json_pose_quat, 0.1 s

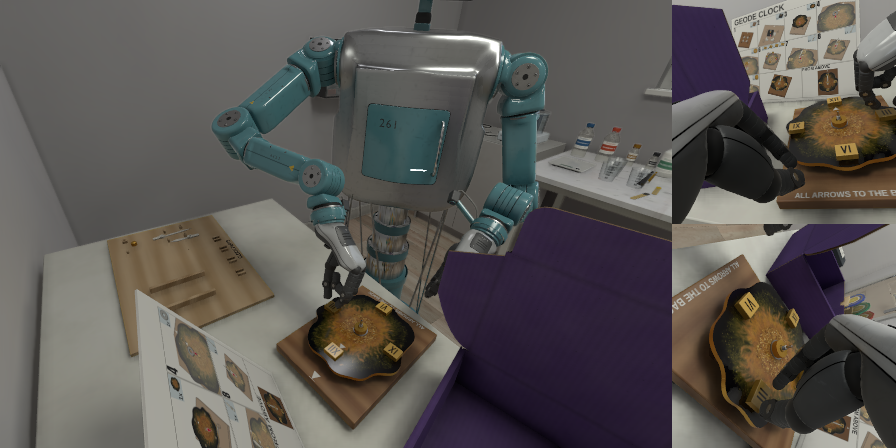R 518 -73 874, 27 -18 -95, 57 82 1, 6, tips 15 31 125, 15 61 126, 6 43 74. L 468 100 896, 14 -49 -86, -97 9 -22, 0, tips 15 -38 124, 16 -57 125, 6 -44 74. Base. Camera 953 16 1288, -85 -18 -50, -24 97 5
{"right": {"position": [0.518, -0.073, 0.874], "rotation": [0.157, 0.296, 0.941, -0.046], "gripper": 0.006, "thumb": [0.015, 0.031, 0.125], "index": [0.015, 0.061, 0.126], "middle": [0.006, 0.043, 0.074]}, "left": {"position": [0.468, 0.100, 0.896], "rotation": [0.108, 0.629, -0.731, 0.240], "gripper": 0.000, "thumb": [0.015, -0.038, 0.124], "index": [0.016, -0.057, 0.125], "middle": [0.006, -0.044, 0.074]}, "base": [0.000, 0.000, 0.000]}

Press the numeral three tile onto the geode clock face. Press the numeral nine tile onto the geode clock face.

{"right": {"position": [0.519, -0.074, 0.874], "rotation": [0.092, 0.347, 0.933, -0.030], "gripper": 0.000, "thumb": [0.015, 0.036, 0.125], "index": [0.016, 0.055, 0.126], "middle": [0.006, 0.044, 0.074]}, "left": {"position": [0.469, 0.068, 0.895], "rotation": [0.082, 0.619, -0.757, 0.193], "thumb": [0.015, -0.042, 0.124], "index": [0.016, -0.053, 0.125], "middle": [0.006, -0.044, 0.075]}}
